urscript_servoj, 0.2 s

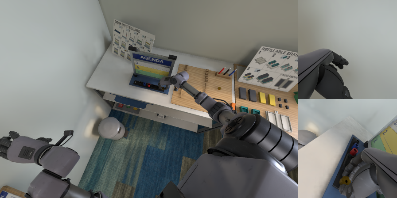R joints -2 35 84 58 -51 -39, 448 -454 42, 2 0 -100, 90 44 2, 17, tips 16 30 124, 22 62 125, 5 62 125, -12 43 55, -28 40 51. L joints 9 4 132 149 66 -149, 560 273 397, 65 28 -71, -56 -45 -69, 96, tips 15 12 123, 26 -105 124, 5 -106 125, -16 -106 122, -40 -102 103. Torso joints 579. Base. Camera 202 -41 869, 29 -28 -92, -70 -71 0
servoj([-0.0314, 0.6121, 1.4710, 1.0069, -0.8984, -0.6788]) # right
rq_move(210) # right
set_thumb([0.016, 0.030, 0.124]) # right
set_index([0.022, 0.062, 0.125]) # right
set_middle([0.005, 0.062, 0.125]) # right
set_ring([-0.012, 0.043, 0.055]) # right
set_little([-0.028, 0.040, 0.051]) # right
servoj([0.1526, 0.0766, 2.3005, 2.5973, 1.1558, -2.6023]) # left
rq_move(0) # left
set_thumb([0.015, 0.012, 0.123]) # left
set_index([0.026, -0.105, 0.124]) # left
set_middle([0.005, -0.106, 0.125]) # left
set_ring([-0.016, -0.106, 0.122]) # left
set_little([-0.040, -0.102, 0.103]) # left
set_torso([0.579])
set_base([0.000, 0.000, 0.0000])

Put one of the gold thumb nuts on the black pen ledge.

servoj([-0.0668, 0.5752, 1.5172, 0.8196, -0.8460, -0.4119]) # right
rq_move(251) # right
set_thumb([0.018, 0.051, 0.117]) # right
set_index([0.021, 0.051, 0.121]) # right
set_middle([0.005, 0.052, 0.121]) # right
set_little([-0.027, 0.040, 0.051]) # right
servoj([0.1518, 0.0789, 2.3017, 2.5983, 1.1570, -2.6016]) # left
set_base([0.000, 0.000, -0.0001])
